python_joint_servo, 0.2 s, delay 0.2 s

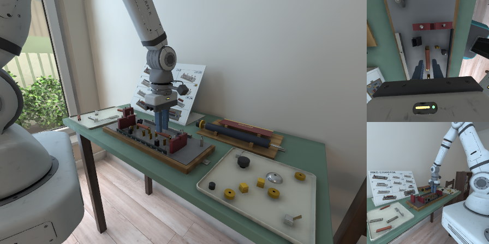R joints -11 20 131 1 29 80, 438 73 71, 0 1 -100, -94 -34 0, 22. Torso joints 467. Base. Camera 179 -402 307, 55 75 -37, 81 -58 4
arm.servo_j([-0.189, 0.351, 2.288, 0.010, 0.502, 1.403])
arm.gripper.move(0.022)
torso.move(0.467)
base.move(0.000, 0.000, 0.000)

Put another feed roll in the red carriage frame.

arm.servo_j([-0.374, 0.256, 2.305, 0.007, 0.584, 1.160])
